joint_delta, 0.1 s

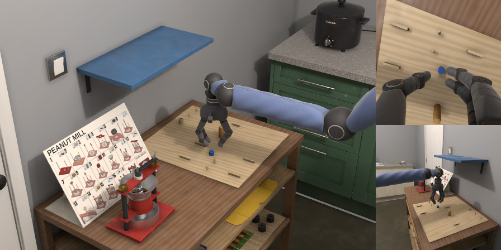R joints 37 17 15 56 31 -98 -42, 877 -648 876, -1 1 -100, 98 -20 -1, 33, tips 0 -29 177, 15 27 178, -15 27 178. Torso joints 916. Base. Camera 761 1350 2129, 9 -86 -51, -99 -10 -1

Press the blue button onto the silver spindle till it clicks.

R500499499497500505502501t500500500i500499500m500499500 B500500500
